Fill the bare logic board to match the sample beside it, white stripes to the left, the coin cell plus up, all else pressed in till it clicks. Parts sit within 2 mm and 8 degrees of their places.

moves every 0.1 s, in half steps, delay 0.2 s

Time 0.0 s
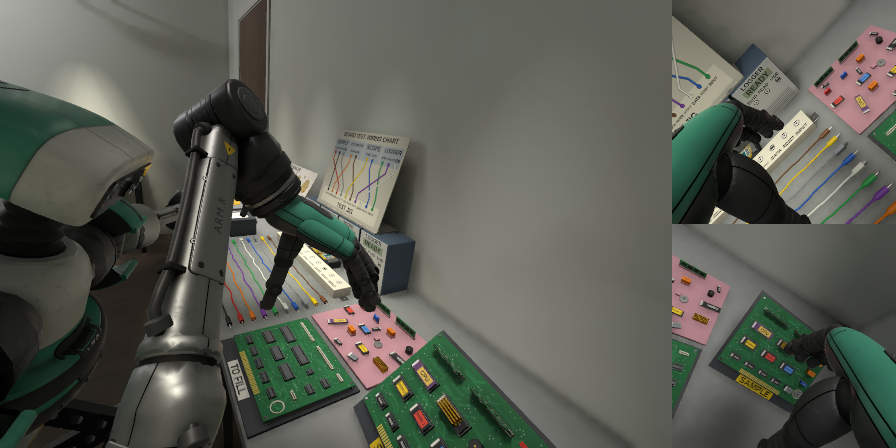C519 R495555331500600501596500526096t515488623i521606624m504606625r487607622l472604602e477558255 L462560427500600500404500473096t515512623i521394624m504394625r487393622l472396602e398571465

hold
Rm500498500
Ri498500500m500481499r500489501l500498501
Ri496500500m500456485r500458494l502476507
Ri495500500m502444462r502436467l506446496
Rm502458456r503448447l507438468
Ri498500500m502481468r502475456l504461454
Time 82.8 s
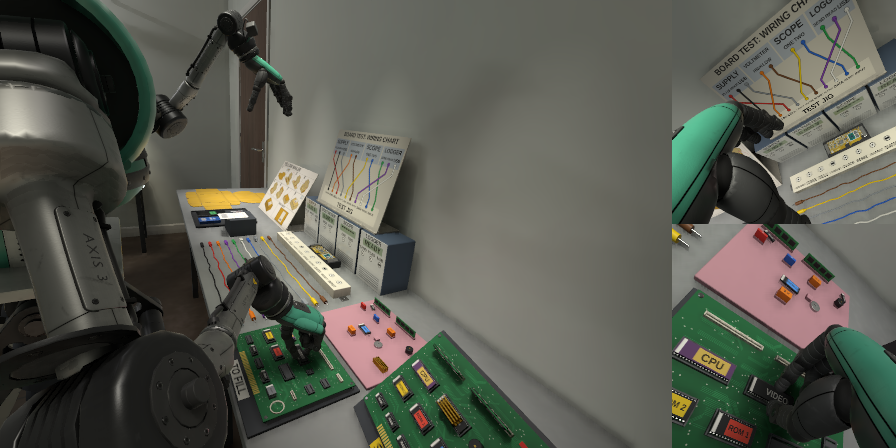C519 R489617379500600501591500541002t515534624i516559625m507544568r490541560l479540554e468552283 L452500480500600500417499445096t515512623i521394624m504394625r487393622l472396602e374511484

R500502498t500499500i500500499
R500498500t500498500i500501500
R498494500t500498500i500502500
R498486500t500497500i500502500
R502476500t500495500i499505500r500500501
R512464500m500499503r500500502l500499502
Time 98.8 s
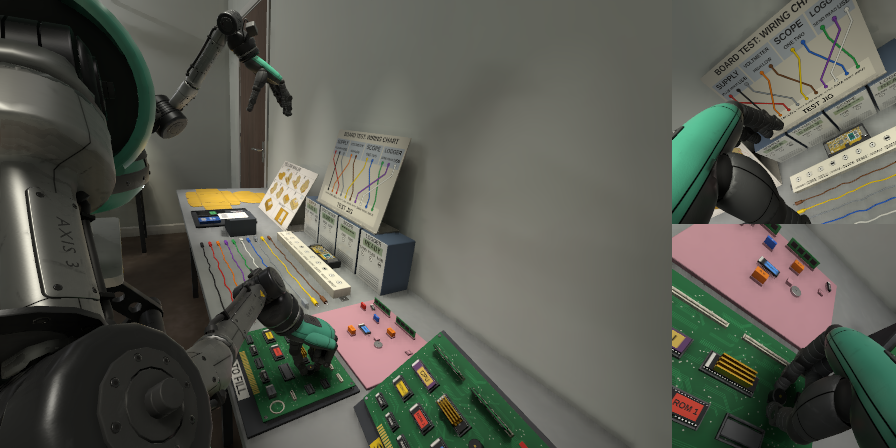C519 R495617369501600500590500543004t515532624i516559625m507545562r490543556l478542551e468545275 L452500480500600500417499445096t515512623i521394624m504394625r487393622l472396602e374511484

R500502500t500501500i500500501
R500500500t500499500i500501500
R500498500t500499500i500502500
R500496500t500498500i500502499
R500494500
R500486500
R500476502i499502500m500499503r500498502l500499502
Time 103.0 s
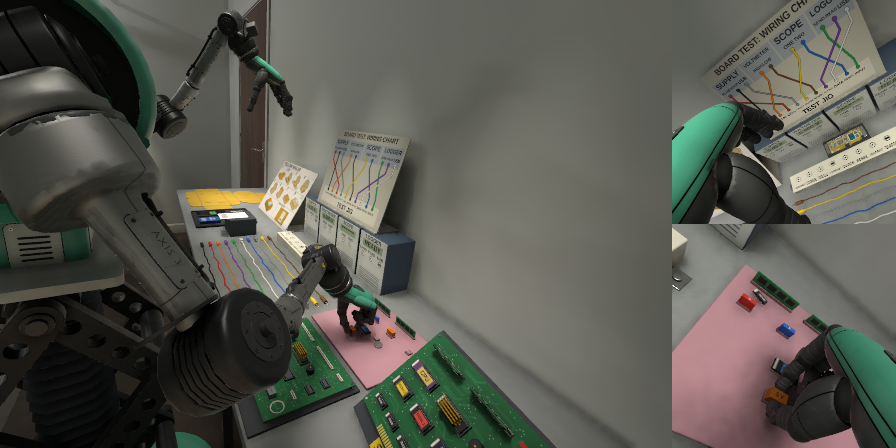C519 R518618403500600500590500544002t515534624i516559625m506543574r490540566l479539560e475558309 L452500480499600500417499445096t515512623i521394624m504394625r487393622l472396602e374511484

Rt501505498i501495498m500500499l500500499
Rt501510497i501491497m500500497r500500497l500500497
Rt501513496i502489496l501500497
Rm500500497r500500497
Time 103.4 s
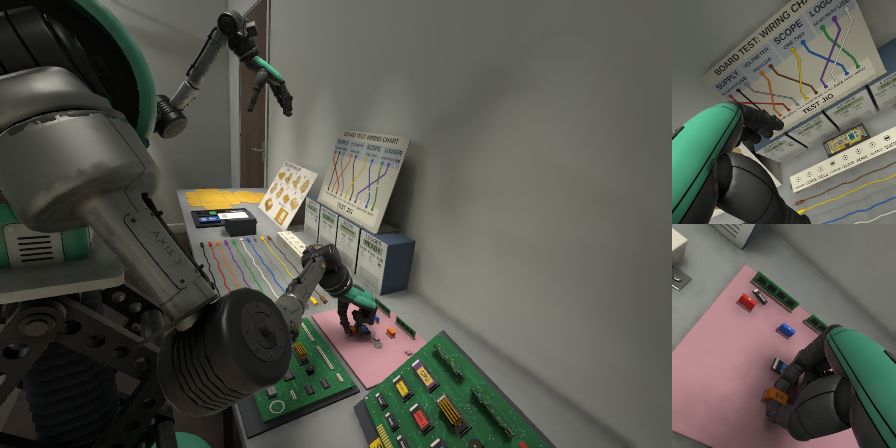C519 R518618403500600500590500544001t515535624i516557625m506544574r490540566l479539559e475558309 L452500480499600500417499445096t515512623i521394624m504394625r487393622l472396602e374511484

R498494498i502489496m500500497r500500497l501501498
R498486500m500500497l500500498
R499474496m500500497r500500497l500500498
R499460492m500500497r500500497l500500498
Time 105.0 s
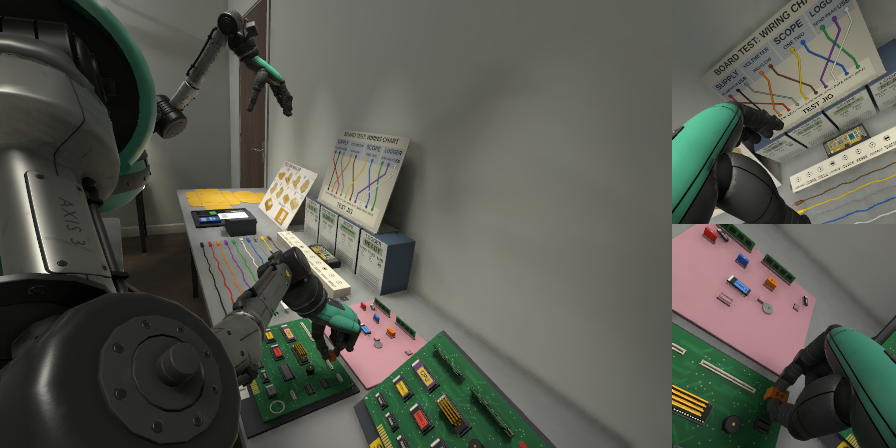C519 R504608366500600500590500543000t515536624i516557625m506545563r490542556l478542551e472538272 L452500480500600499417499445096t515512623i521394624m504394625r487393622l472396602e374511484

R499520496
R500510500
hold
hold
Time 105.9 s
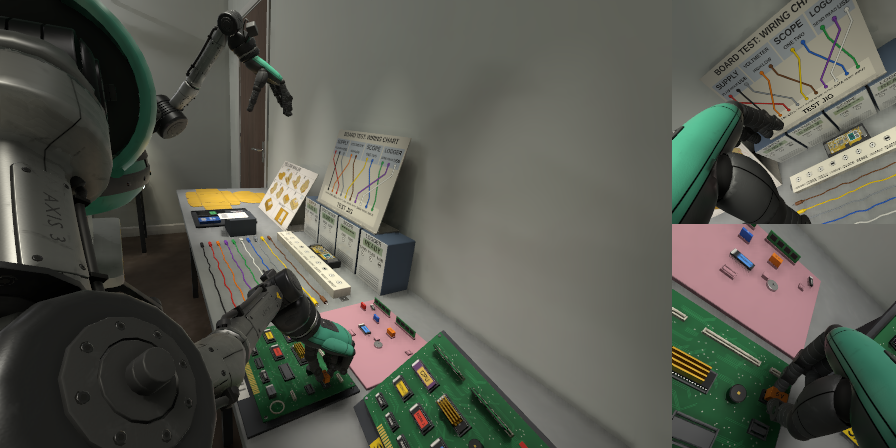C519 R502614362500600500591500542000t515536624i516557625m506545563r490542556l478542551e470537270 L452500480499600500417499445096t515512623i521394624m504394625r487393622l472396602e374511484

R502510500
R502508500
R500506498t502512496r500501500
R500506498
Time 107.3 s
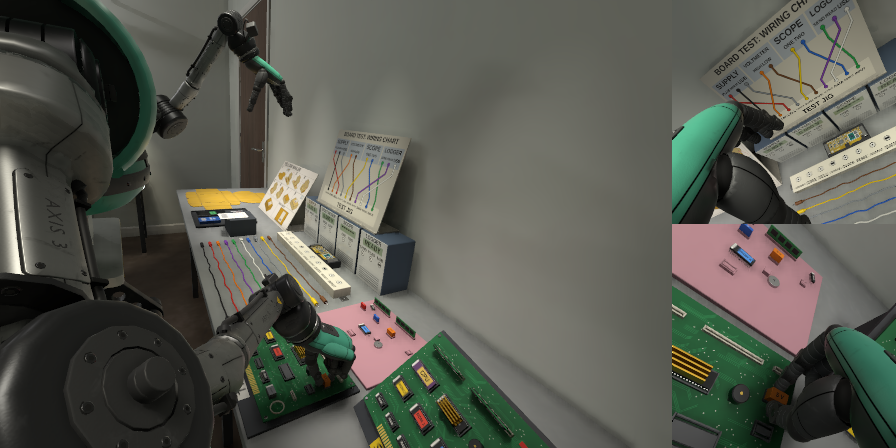C519 R503616362500600500591500541003t515533624i516559625m506545563r490543556l478542551e470539271 L452500480499600500417499445096t515512623i521394624m504394625r487393622l472396602e374511484

R500478502i499505500m500499504r500497504
R506468511i499504500m500499507r500498506l501498506
R513460524l501499503e516498511
R525466546500502500500r500500503
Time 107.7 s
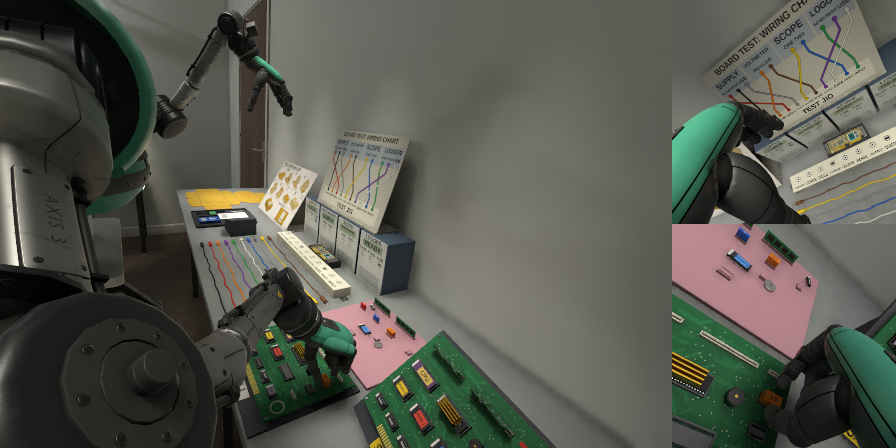C519 R503613362500600500591500541009t515529624i516563625m506544566r490541559l478541553e470538270 L452500480499600500417499445096t515512623i521394624m504394625r487393622l472396602e374511484

R537476568m500500502r500500502l500500502
R544486579500502500500m500500502r500500502
R544490583m500500502r500500502
R545496585502502500500m500500502r500500502l500500502
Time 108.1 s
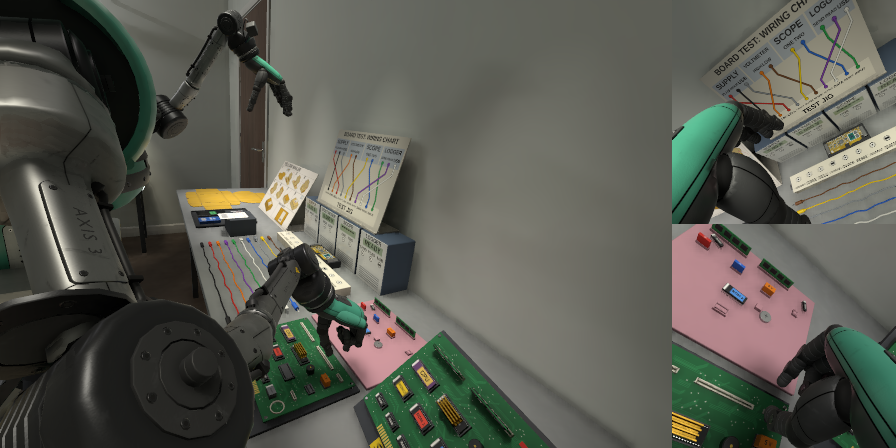C519 R510606376500600500591500540011t515528624i515565625m506543571r490540564l478540557e474545281 L452500480499600500417499445096t515512623i521394624m504394625r487393622l472396602e374511484

R545498585m500500502r500500502
R544502583m500500502e521524588
R544504581500502498500
R540510572
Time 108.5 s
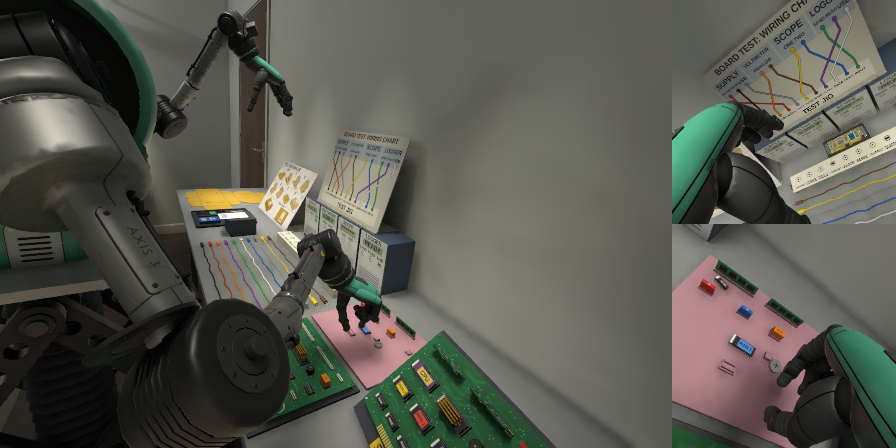C519 R518606392499600500592500540011t515528624i515565625m506543573r490540566l478540559e477553294 L452500480499600500417499445096t515512623i521394624m504394625r487393622l472396602e374511484

R531516557
R520522533502502500500
R509524515
R502518502
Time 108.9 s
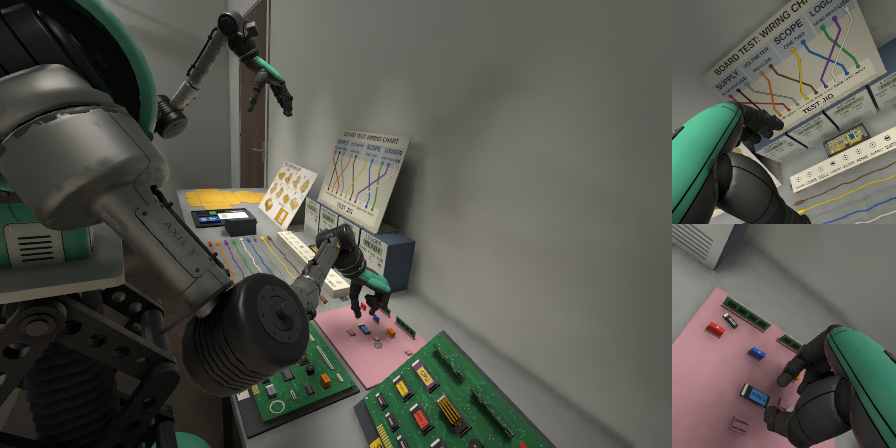C519 R525608406500600499592501539011t515528624i515565625m507543574r490540566l478540559e479555311 L452500481499600500417499445096t515512623i521394624m504394625r487393622l472396602e374511484

hold
hold
hold
R500512500
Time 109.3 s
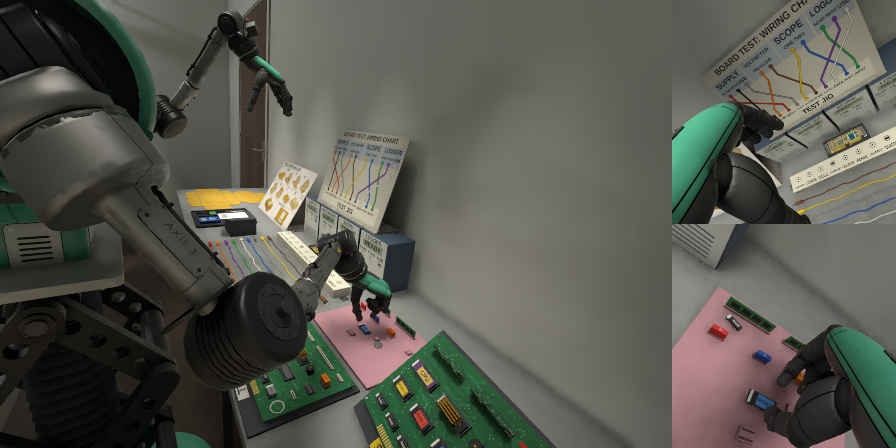C519 R526611407500600500592500539011t515528624i515565625m507543574r490540566l478540559e479556314 L452500480499600500417499445096t515512623i521394624m504394625r487393622l472396602e374511484

R502524500500502498500
R500532500
R500532500
R500526500
R500518500
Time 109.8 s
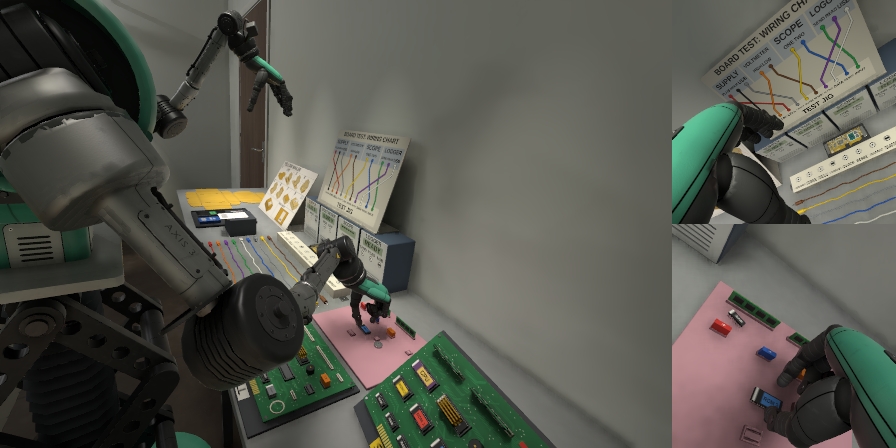C519 R526615407500600500593500538011t515528624i515565625m507543574r490540566l478540559e478557315 L452500480499600500417499445096t515512623i521394624m504394625r487393622l472396602e374511484

hold
hold
R500504498t500503500i500498500
Rt501508498i501493498m500500498r500500498l501500498
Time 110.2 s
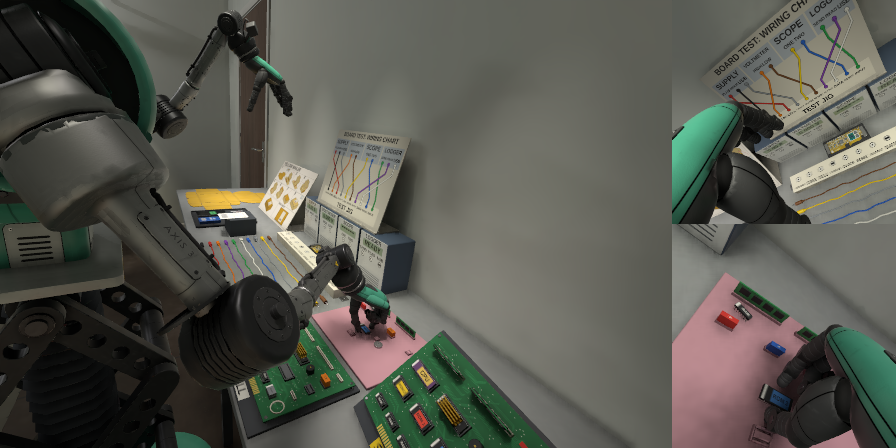C519 R526619407501600500593499538011t515528624i515565625m507543574r490540566l478540559e477558316 L452500480500600500417499445096t515512623i521394624m504394625r487393622l472396602e374511484

Rt501511497i501490497m500500497r500500497
Rt501508498i501494498m500500497l501501497
Rt500499501i500502501m500500497r500500497
Rt500496502i500505502m500500497r500500497l500500498
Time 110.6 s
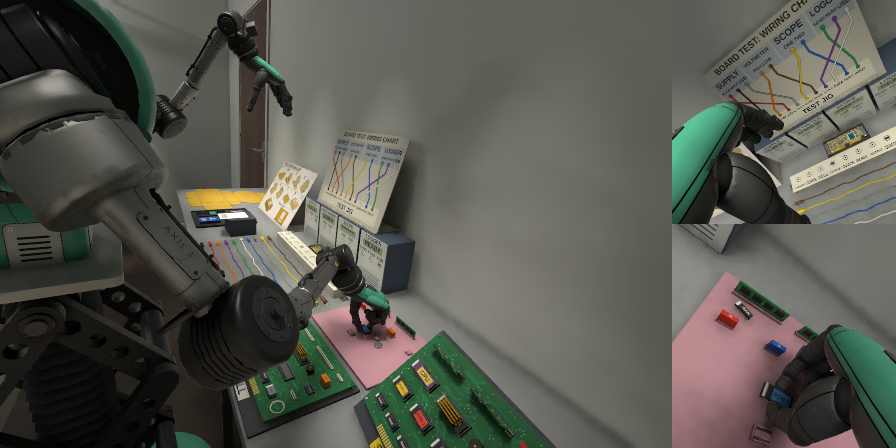C519 R526619407501600500593499538003t515534623i516559624m507543572r490540564l479540557e477558316 L452500480499600500417499445096t515512623i521394624m504394625r487393622l472396602e374511484

Rt500496501i499504501m500501499r500501498
Rt500498501i499502501m500500501r500500501l500499501
R500502498
hold
R500502498i500499500m500500502r500500501l500500501
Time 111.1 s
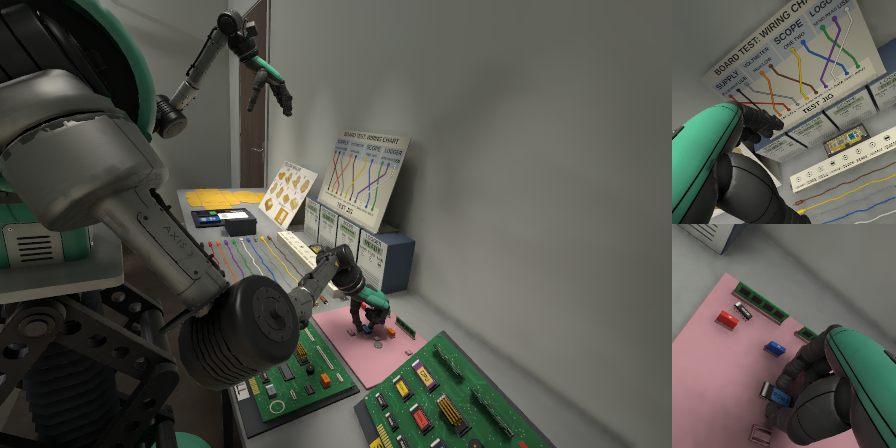C519 R526619407501600500593499538006t515532624i516562625m507543570r490541562l479540556e477558316 L452500480499600500417499445096t515512623i521394624m504394625r487393622l472396602e374511484

hold
R500500498
R500492498
R498482498t500501500r500500501
R495466497t500501500l501500501
R488454490500498500500e512488477
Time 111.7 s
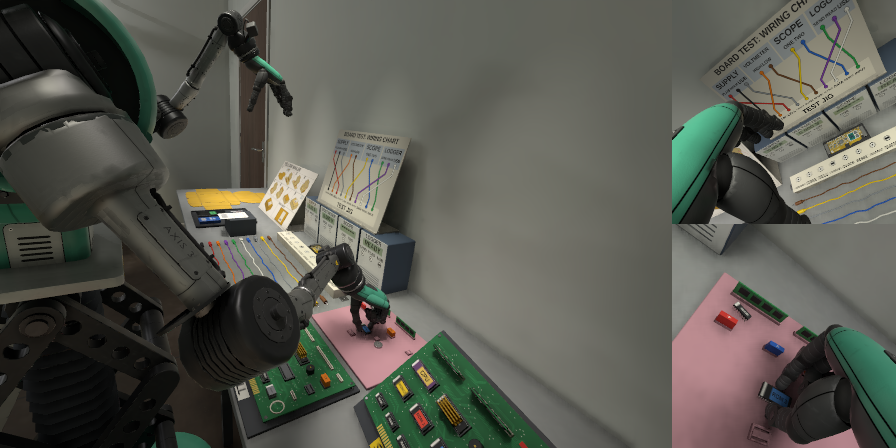C519 R526617407501600500593499538005t515532624i516562625m507543572r490540564l478539557e477558315 L452500481499600500417499445096t515512623i521394624m504394625r487393622l472396602e374511484

R468452471t499504500i500497500m499500502r500500502l500500502
R447460455
R432472442500498502500t500504500i500496500
R427484437500496502500t500504500i500496500
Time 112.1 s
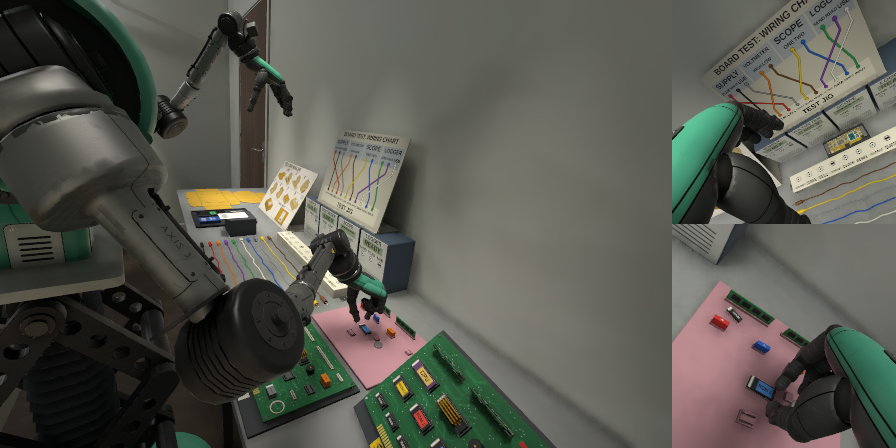C519 R520608401501600500592499538001t515535624i516560625m506543573r490540566l478539559e478556307 L452500481499600499417499445096t515512623i521394624m504394625r487393622l472396602e374511484

R451494456t500504500i500496500
Rt500504500i500496500
R500500500498500500500t500504500i500496500
Rt500504500i500496500
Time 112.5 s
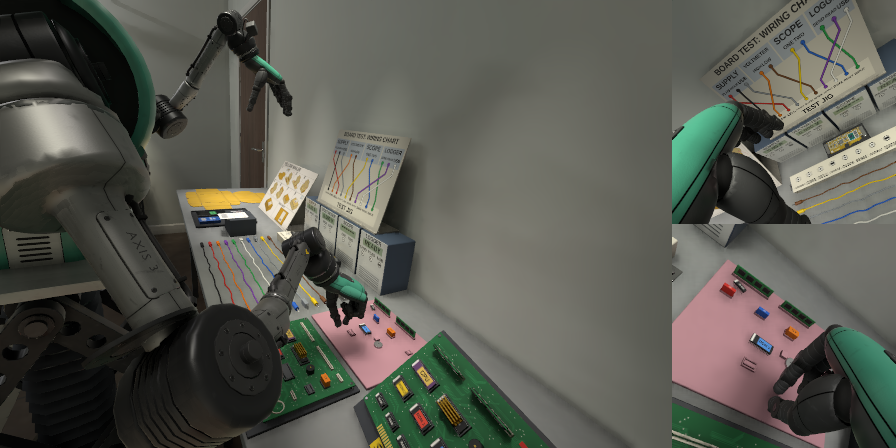C519 R510606392501600501592499540000t515539624i516555625m506543574r490540566l478539559e475555296 L452500480500600500417499445096t515512623i521394624m504394625r487393622l472396602e374511484

R500500500t500502500i500499500
Rt500502499i500498499m500500499r500500499l501500499
Rt500503499
R505498503t500500499i500500499
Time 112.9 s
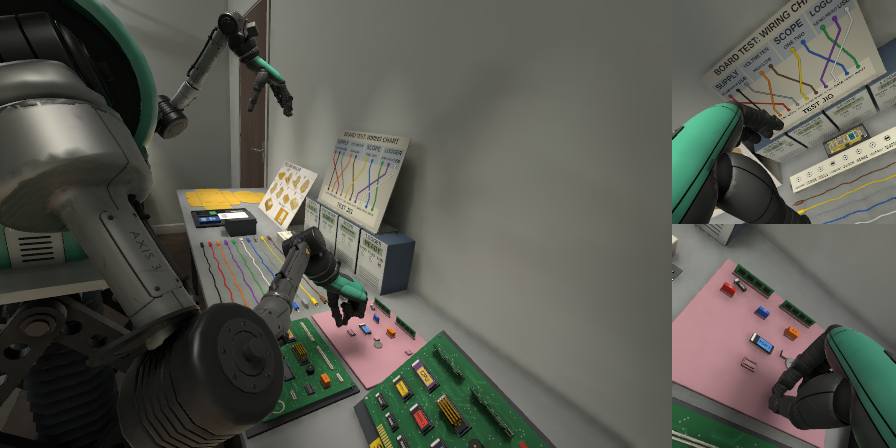C519 R510606392501600500592500540000t515541625i516554626m506543574r490540566l478539559e475555296 L452500481499600500417499445096t515512623i521394624m504394625r487393622l472396602e374511484

R512496510t500493500i499506500m500500501
R522496518t500487500i499512500r500500501l500500501
R532498527500502500500t500486500i499512500
R544500537500504500500i499509500
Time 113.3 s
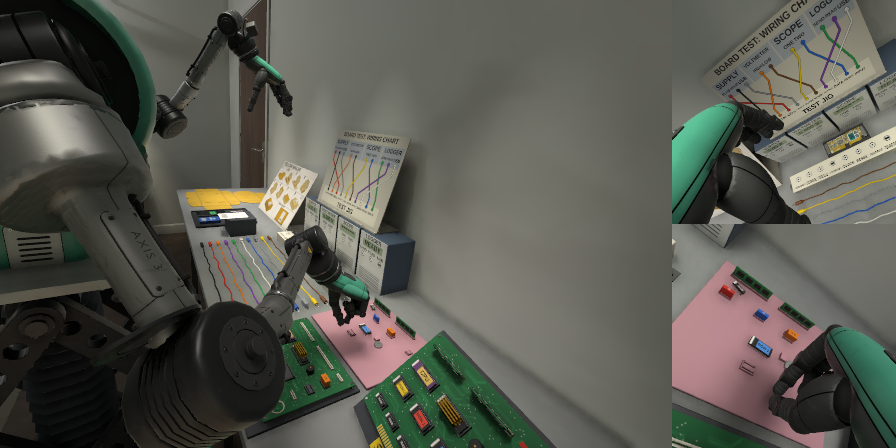C519 R512606394500600500592500540000t515538624i516556625m506543574r490540565l479539559e475555297 L452500480499600500417499445096t515512623i521394624m504394625r487393622l472396602e374511484

R555502544500506500500
R555508544500506500500
R546516538
R529522525502502500500
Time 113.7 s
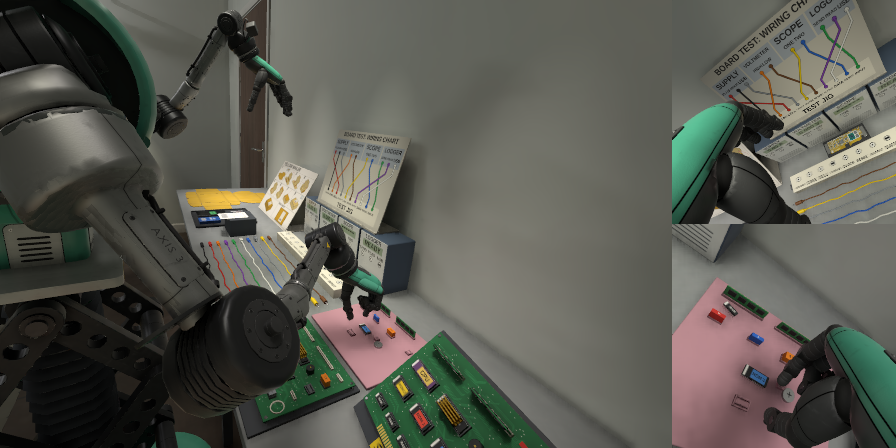C519 R523607403500600499593500537013t515527624i515567625m506543574r490540566l479539559e478557310 L452500480499600500417499445096t515512623i521394624m504394625r487393622l472396602e374511484

R512524510
R502518502
hold
hold
